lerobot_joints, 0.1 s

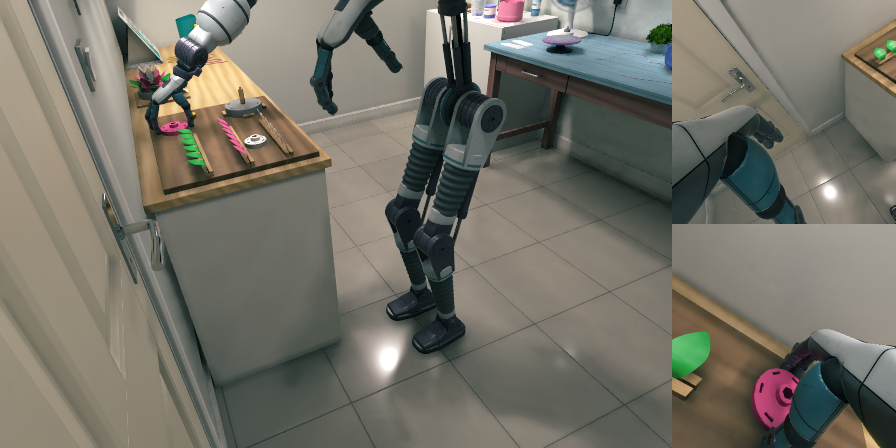R joints 81 66 -103 82 58 -26 41, 717 -535 837, 1 0 -100, 100 -3 1, 91, tips 21 2 153, 33 113 155, 9 114 154. L joints 91 89 -76 139 78 -80 51, 418 351 1148, -30 0 -96, -96 0 30, 119, tips 22 14 152, 30 -130 154, 6 -130 154. Torso joints 554. Base. Camera 780 1089 1398, -30 -77 -56, -91 41 -7
{"right_j1.pos": 81.1, "right_j2.pos": 66.1, "right_j3.pos": -102.6, "right_j4.pos": 81.9, "right_j5.pos": 57.8, "right_j6.pos": -25.9, "right_j7.pos": 41.2, "right_grip.pos": 77, "right_thumb_x.pos": 21.3, "right_thumb_y.pos": 1.7, "right_thumb_z.pos": 153.0, "right_index_x.pos": 33.5, "right_index_y.pos": 112.7, "right_index_z.pos": 154.7, "right_middle_x.pos": 9.0, "right_middle_y.pos": 114.2, "right_middle_z.pos": 154.4, "left_j1.pos": 91.1, "left_j2.pos": 88.5, "left_j3.pos": -76.5, "left_j4.pos": 138.8, "left_j5.pos": 78.0, "left_j6.pos": -80.3, "left_j7.pos": 51.1, "left_grip.pos": 100, "left_thumb_x.pos": 21.5, "left_thumb_y.pos": 13.6, "left_thumb_z.pos": 151.9, "left_index_x.pos": 29.9, "left_index_y.pos": -129.6, "left_index_z.pos": 153.6, "left_middle_x.pos": 5.8, "left_middle_y.pos": -130.1, "left_middle_z.pos": 154.5, "t1.pos": 554.4, "forward.pos": 0.0, "left.pos": 0.0, "turn_left.pos": 0.0}

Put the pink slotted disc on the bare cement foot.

{"right_j1.pos": 81.2, "right_j2.pos": 66.0, "right_j3.pos": -102.8, "right_j4.pos": 81.7, "right_j5.pos": 58.7, "right_j6.pos": -26.0, "right_j7.pos": 40.6, "right_grip.pos": 63, "right_thumb_x.pos": 21.3, "right_thumb_y.pos": 6.8, "right_thumb_z.pos": 153.5, "right_index_x.pos": 33.3, "right_index_y.pos": 112.6, "right_index_z.pos": 154.8, "right_middle_x.pos": 9.0, "right_middle_y.pos": 110.6, "right_middle_z.pos": 154.2, "left_j1.pos": 91.2, "left_j2.pos": 88.4, "left_j3.pos": -76.4, "left_j4.pos": 138.8, "left_j5.pos": 78.0, "left_j6.pos": -80.4, "left_j7.pos": 51.2, "left_grip.pos": 100, "left_thumb_x.pos": 21.5, "left_thumb_y.pos": 13.6, "left_thumb_z.pos": 151.9, "left_index_x.pos": 29.9, "left_index_y.pos": -129.6, "left_index_z.pos": 153.6, "left_middle_x.pos": 5.8, "left_middle_y.pos": -130.1, "left_middle_z.pos": 154.5, "t1.pos": 554.1, "forward.pos": 0.0, "left.pos": 0.0, "turn_left.pos": 0.0}
